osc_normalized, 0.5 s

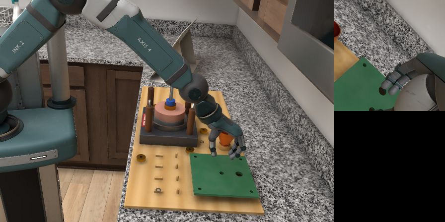R 226 603 1023, 0 0 -100, 28 96 0, 35, tips 15 22 125, 24 72 125, 7 72 126. Base. Camera 857 183 1556, -82 31 -49, 31 95 8

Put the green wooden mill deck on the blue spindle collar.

[0.168, 0.326, -0.153, -0.015, 0.002, -0.039, 0.27, 0.000, 0.000, 0.000, 0.000, 0.000, 0.000, 0.000, 0.000, 0.000, 0.000, 0.000, 0.000]
